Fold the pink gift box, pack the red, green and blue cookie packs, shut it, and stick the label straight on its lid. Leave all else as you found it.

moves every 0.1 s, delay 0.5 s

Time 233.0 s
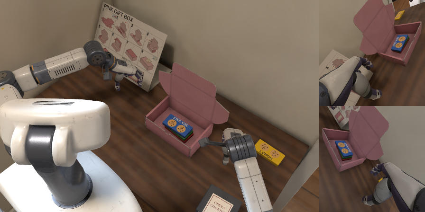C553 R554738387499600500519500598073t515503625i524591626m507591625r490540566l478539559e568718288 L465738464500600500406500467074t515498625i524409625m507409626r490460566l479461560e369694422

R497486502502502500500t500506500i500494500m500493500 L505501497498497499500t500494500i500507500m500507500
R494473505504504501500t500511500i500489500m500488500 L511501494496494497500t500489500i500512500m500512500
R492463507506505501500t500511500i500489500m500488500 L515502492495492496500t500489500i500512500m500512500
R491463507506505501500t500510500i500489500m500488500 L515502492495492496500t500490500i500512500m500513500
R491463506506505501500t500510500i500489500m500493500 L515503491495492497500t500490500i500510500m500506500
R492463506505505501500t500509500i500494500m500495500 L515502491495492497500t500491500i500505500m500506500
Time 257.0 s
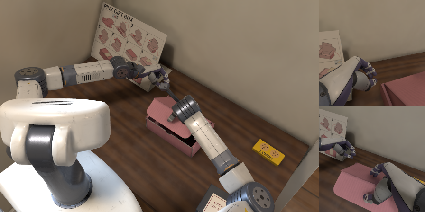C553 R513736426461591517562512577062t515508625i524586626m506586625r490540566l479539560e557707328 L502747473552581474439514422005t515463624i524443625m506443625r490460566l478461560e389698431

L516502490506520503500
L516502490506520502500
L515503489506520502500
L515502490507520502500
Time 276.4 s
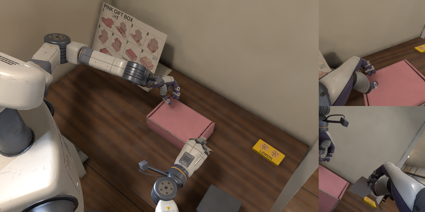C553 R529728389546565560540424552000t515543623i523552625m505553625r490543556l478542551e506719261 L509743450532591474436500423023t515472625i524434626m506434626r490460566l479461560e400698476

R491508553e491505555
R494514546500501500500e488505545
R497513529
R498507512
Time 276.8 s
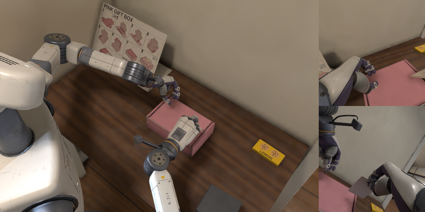C553 R524727410547566558542425552000t515542623i523552625m505553624r490543556l478542551e509724285 L509743450532591474436500423023t515472625i524434626m506434626r490460566l479461560e400698476

hold
R501500499
hold
R500504500
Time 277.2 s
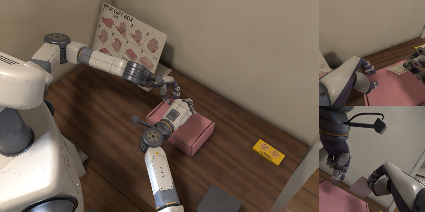C553 R521729427548567557543426552000t515542623i523552625m505553624r490543556l478542551e506726306 L509743450532591474436500423023t515472625i524434626m506434626r490460566l479461560e400698476

R499511501 L500500500
R499515500
R499514500
R497514496
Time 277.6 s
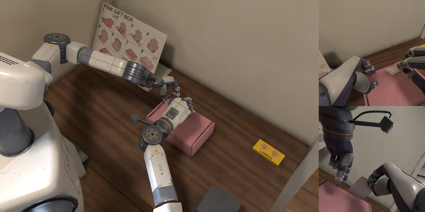C553 R521731430548567557543426551000t515542623i523552625m505553624r490543556l478542551e505726309 L509743450532591474436500423023t515472625i524434626m506434626r490460566l479461560e400698476

R493515492
R490518488e494508489
R489521487e493509488
R491523489e492509490
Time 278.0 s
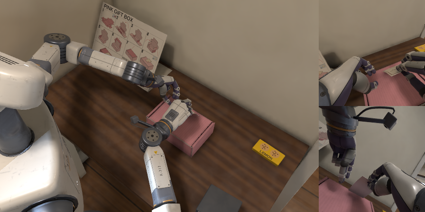C553 R521734431548567557543426551000t515542623i523552625m505553624r490543556l478542551e504728309 L509743450532591474436500423023t515472625i524434626m506434626r490460566l479461560e400698476

R493524492t502514495i498488495e491509492
R496521495e493507495 L508501494
R497517497 L521502484
R498512498 L532504474
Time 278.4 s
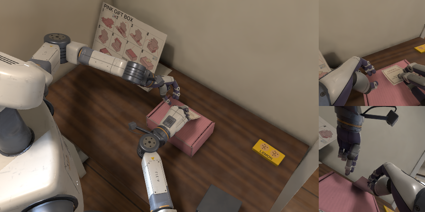C553 R518740428548567557543426551000t515542623i523552625m505553624r490543556l478542551e501731306 L509743450532591474436500423023t515472625i524434626m506434626r490460566l479461560e400698476

L536506470e544520486
L532514474
L523526481
L513531489
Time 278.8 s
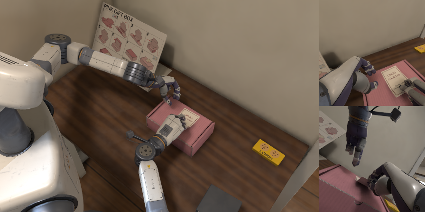C553 R515749424548567557543425551000t515542623i524551625m505553624r490543556l478542551e498734302 L511743449532591474436500423023t515472625i524434626m506434626r490460566l479461560e401698476

L505526495
L502516499
L499517499500500501500
L498519498
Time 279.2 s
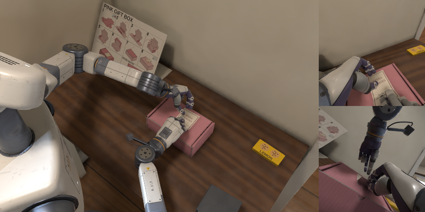C553 R515752424548567557543426551000t515542623i524552625m505553624r490543556l478542551e497735302 L523747439531591473436500423023t515472625i524434626m506434626r490460566l479461560e416706471

Lm500495504
Lm500495505
R500499501500500501500 Lm500494505
Lm500494506
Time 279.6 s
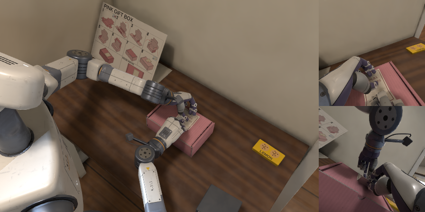C553 R515752424548567557543426551000t515542624i524551625m505552624r490543556l478542551e497735302 L526753437533591474436502423021t515472625i524434626m506437622r490460566l479461560e419711467

Lt499500500m500493506
Rt502512495i497492496m500494496 Lm500492507
Rt501504499i499497499m500498499 Lm500491507
R501497501t500499500i500501500m500501500 Lm500489507
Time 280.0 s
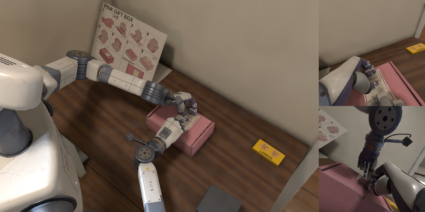C553 R515752424548567557543425551000t515541624i524551625m505552624r490543556l478542551e497735302 L526753437533591475436502423021t516472624i524434626m506437622r490460566l479461560e419711467

Rt500497500i501503500m500503500 Lt498500499m500488507
R501497501t500495500i501506500m500505500 Lm500487508
Rt500494500i500508500m500506501r500498504l500498503 Lm499486508
Rt501495500r500499503l500499503 Lm499485508
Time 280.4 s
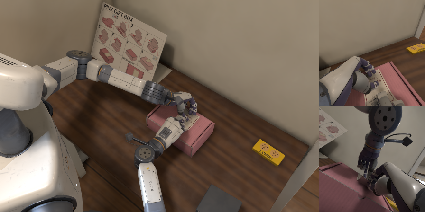C553 R515752424548567557543426551000t515541624i523552625m506552624r490543556l478542551e497735302 L526753437533591475436503423021t516473625i524434626m506438623r490460566l479461560e419712467

R501499500t501497499m501503500r500498507l501498506 Lt501500501m499484508
Rm501502500r500499504l501499503
R498500498r500500504 Lm500484508
R495500495r500500502l500500502 Lm500483508
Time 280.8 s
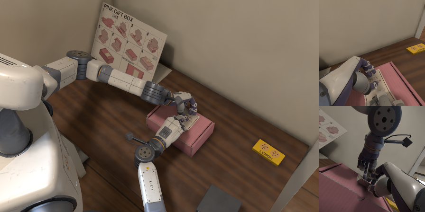C553 R515751424548567557543426551006t514535624i524556625m506556624r490543556l478542551e497735302 L526753437534591476436503423021t514472624i524434626m506438623r490460566l479461560e419712467

R492500491t501502499r500500502
R490498488t501503499r500500502 Lm500482508
R488498485t501503500r500500502l500500502 Lm500479509
R486497485t500503500r500499501 Lm500476509
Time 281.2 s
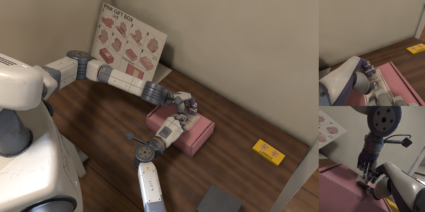C553 R515751424548567557543426551016t515530624i524560625m506560625r490541562l478540556e497735302 L526753437534591476436503423022t515473625i524434626m506438623r490460566l479461560e419712467

R488497489r500499501l501500501 Lt499498499m500472509
Rt499502499e502499495 Lt498497499m500469510
Rt499502499 Lm500466510
Rt499500500 Lm500465509
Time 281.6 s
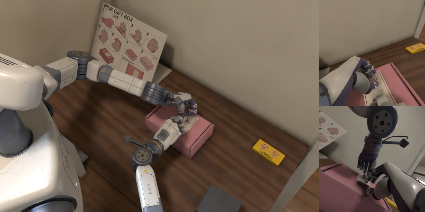C553 R513751421548567557543426551015t516530624i524560625m506561625r490541565l478540558e496736300 L526753436533591475436502423020t516473625i524434626m506443622r490460566l479461560e419712467

Rl500499500 Lm500464508
Lt500501500m500462508
Lm500461509
R504503504 Lm500462508
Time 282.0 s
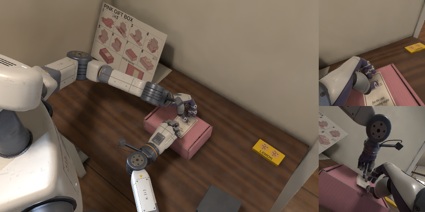C553 R509750416548567557543425551012t515533624i524560625m506561625r490540566l479540559e496737296 L526753435533591474436501424018t515472624i524434626m506445622r490460566l479461560e420712467

R505505505 Lt500502501m501461508
R505505505 Lm501461508
Lm501462508
hold
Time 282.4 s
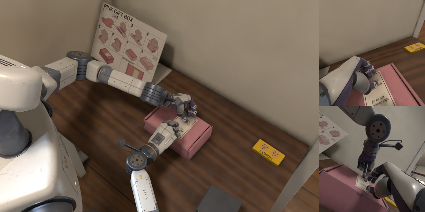C553 R509749416548567557543425551012t515533624i524560625m506561625r490540566l479539559e496736296 L526754435533591474436501424018t515471624i524434626m506441621r490460566l479461560e420712467

Lm500464507
Lt499503501
R502498499t500491500i500509500m500509500 L499515503
R498484487t500479500i500521500m500521500 L495506497m500467507
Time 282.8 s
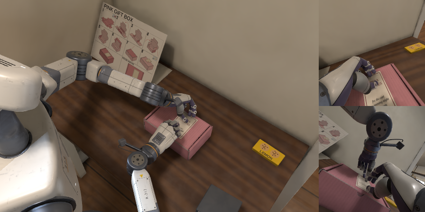C553 R509750417548567557543425551012t515533624i524560625m506561625r490540566l479539559e496736296 L525753435533591474436502423020t515471624i524434626m506438622r490460566l479461560e419712467

R497471473t500477500i500523500m500522500 L491497491m499470506
R503468462m500516500e513488464 L489494486t499503500m499476505
R511471455e515482457 L487493483t499501500m498492502
R517475451e515478452 L481495477t500499499m500514500
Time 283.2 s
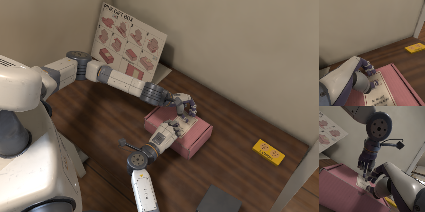C553 R509750417548567557543425551013t515533624i524561625m506561625r490540566l479539559e496736296 L526753435533591475436502423022t516471625i524434626m507434623r490460566l479461560e419712467

R515478455e511479455 L478500476m500526497
R510487472 L484509483m500524496
R504495490 L494514494t500499500m500514496
L499518500
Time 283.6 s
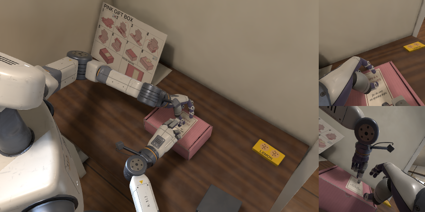C553 R509742409548567557543426551058t515511624i524583625m507583625r490540566l479539559e499735288 L523752433532591475436501423039t515474625i524434626m506406629r490460566l479461560e419712467

L500516500m500502499e498502499
L498515499
hold
L498513499m499499504
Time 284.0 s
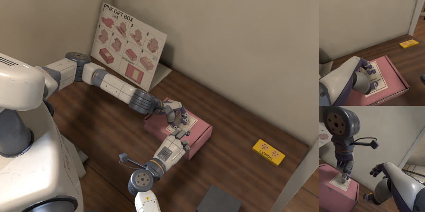C553 R514733392548567557543426551062t515508624i524585625m507586625r490540566l479539559e504727272 L516752424532591474436500423025t515473624i524434626m506431627r490460566l479461560e417714467

hold
hold
Lm499497505
hold
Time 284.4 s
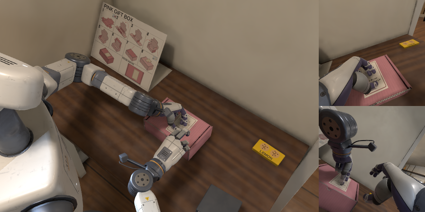C553 R514733392548567557543426551062t515508624i524585625m507586625r490540566l479539559e503727272 L516754425533591475436502423023t515472624i524434626m507435623r490460566l479461560e416714466

R500500499 Lm499497505
Lm499496505
hold
Lm499495505
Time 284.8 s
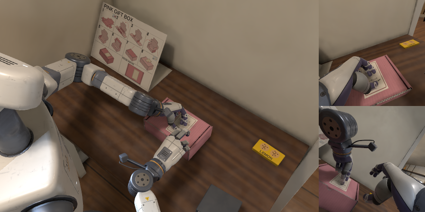C553 R514733392548567557543426551062t515508624i524585625m507586625r490540566l479539559e503727272 L517754425533591475436503423022t515472624i524434626m507436623r490460566l479461560e416714466

Lm499495504
Lm499494504
L496512499t500506500i500494500m499487504
L490498503t500518500i500482500m498472503
R501500501 L483483509t500519500i500481500m497468502
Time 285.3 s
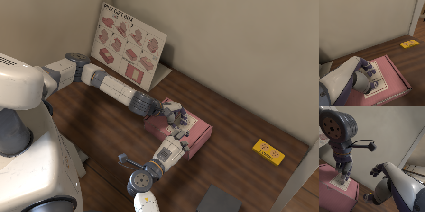C553 R514733392548567557543426551062t515508624i524585625m507586625r490540566l479539559e503727272 L516753425534591475436503423022t515472624i524434626m506436625r490460566l479461560e416714466

L475473518m497469500
L468469519m500494498
L461473518m502508498
L463479516m502512499
R501501500 L476488511
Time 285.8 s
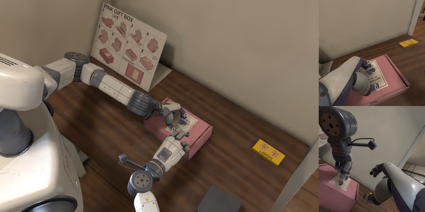C553 R514733392548567557543426551062t515508624i524585625m507586625r490540566l479539559e503727272 L514752425532591475436501423046t515483625i524423626m506421627r490460566l479461560e416713467

hold
hold
hold
L501497500t500502500i500498500m500498500
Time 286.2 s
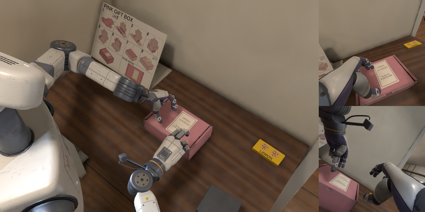C553 R514732392548567557543426551062t515508624i524585625m507586625r490540566l479539559e503727272 L501741432532591474436500423065t515492624i524414626m505409626r490460566l479461560e404704473

L503481504t500510500i500490500m500490500e504490504
L506462508
L509450510
L508451508
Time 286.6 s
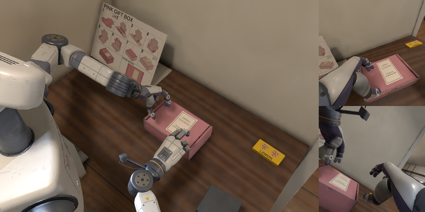C553 R514733392548567557543426551062t515508624i524585625m507586625r490540566l479539559e503727272 L497739434531591474436500423063t515492624i524414626m506414625r490460566l479461560e398699475

L506467506
L503485503
hold
hold
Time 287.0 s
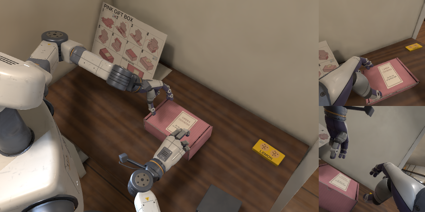C553 R514733392548567557543426551062t515508624i524585625m507586625r490540566l479539559e503727272 L499730436531591474436500423081t515501625i524405626m506405626r490460566l479461560e399696477

hold
hold
hold
hold
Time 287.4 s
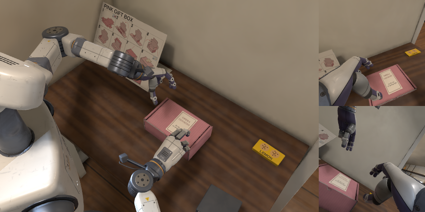C553 R514733392548567557543426551062t515508624i524585625m507586625r490540566l479539559e503727272 L501719437531591474436500423083t515502624i524405626m506404625r490460566l479461560e402692478

hold
hold
hold
hold
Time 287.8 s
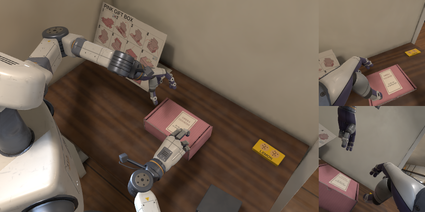C553 R514733392548567557543426551062t515508624i524585625m507586625r490540566l479539559e503727272 L501719437531591474436500423083t515502624i524405626m506404625r490460566l479461560e402692478

hold
hold
hold
hold
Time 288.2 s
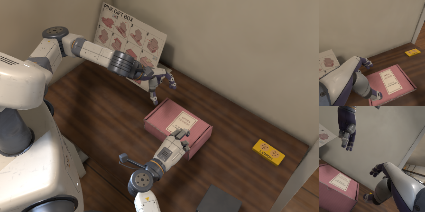C553 R514733392548567557543426551062t515508624i524585625m507586625r490540566l479539559e503727272 L501719437531591474436500423083t515502624i524405626m506404625r490460566l479461560e402692478

done
